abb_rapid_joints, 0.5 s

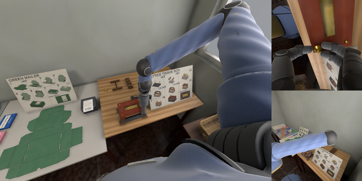R joints 105 43 -124 137 -66 -10 -164, 496 -214 930, 0 0 -100, 95 -30 0, 23, tips 0 -24 159, 15 22 160, -15 22 160. Torso joints 773. Base. Head -19 48. Camera 131 -33 1587, 63 -22 -75, -33 -94 0
MoveAbsJ [104.7,43.4,-124.0,137.4,-66.1,-9.8,-163.9], vmax, fine, tool0;
g_MoveTo 23.4;
Set_thumb [0.0,-23.7,158.9];
Set_index [15.2,22.3,160.3];
Set_middle [-15.2,22.2,160.0];
Set_torso [773.4];
Set_base [0.0,0.0,0.0];
Set_head [-19.3,47.9];

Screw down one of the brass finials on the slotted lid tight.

MoveAbsJ [104.9,43.1,-124.7,137.2,-65.4,-9.9,-163.8], vmax, fine, tool0;
g_MoveTo 16.2;
Set_thumb [0.0,-20.1,158.5];
Set_index [15.2,17.3,160.3];
Set_middle [-15.2,17.2,160.0];
